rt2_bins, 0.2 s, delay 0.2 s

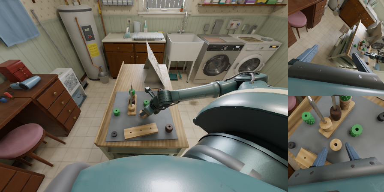R 420 -257 72, 49 16 -85, 32 -95 1, 58. L 355 413 347, 65 -41 -64, -23 -91 35, 110. Base. Head -32 44. Camera 98 -44 573, 61 -38 -70, -54 -84 0

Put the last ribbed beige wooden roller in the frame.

0 131 130 119 128 128 128 120 128 128 128 128 128 128 0 128 128 128 128 128
